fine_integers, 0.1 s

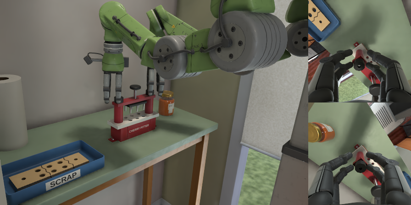R 452 -25 962, 0 0 -100, -77 64 0, 31, tips 18 -24 146, 18 23 146, -18 25 147, -18 -24 146. L 475 148 962, 0 0 -100, 77 -64 0, 34, tips 18 25 146, 18 -25 146, -18 -24 146, -18 25 146. Base. Camera -201 660 1246, 65 -68 -33, -71 -70 6
45181,-2465,96178,-13280,28471,14,3147,1842,-2411,14619,1842,2335,14628,-1842,2472,14683,-1842,-2357,14635,47549,14754,96221,28411,13353,30,3376,1850,2509,14638,1842,-2467,14609,-1842,-2418,14643,-1842,2456,14631,0,0,0

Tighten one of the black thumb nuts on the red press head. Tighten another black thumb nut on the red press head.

45946,-2872,96205,-20310,23986,21,3443,1842,-2533,14621,1842,2522,14660,-1842,2617,14673,-1842,-2643,14637,46677,15039,96241,23907,20363,20,3624,1850,2619,14649,1842,-2665,14620,-1842,-2530,14663,-1842,2578,14629,10,-3,-1
